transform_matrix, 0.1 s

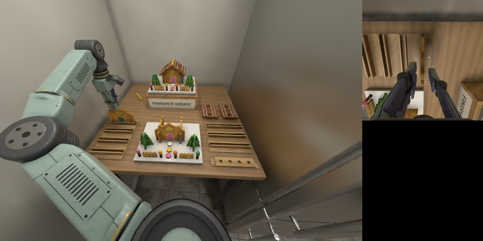R 746 337 143, 0 0 -100, 100 -4 0, 24. Base. Head 0 43. Camera 239 0 504, 73 0 -68, 0 -100 0
matrix: 0.044 0.999 0.002 0.746 0.999 -0.044 0.003 0.337 0.003 0.001 -1.000 0.143; gripper: 0.024
base: 0.000 0.000 0.000
head: 0.000 0.751

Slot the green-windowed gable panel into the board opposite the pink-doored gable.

matrix: 0.044 0.999 0.001 0.746 0.999 -0.044 0.002 0.337 0.002 0.001 -1.000 0.120
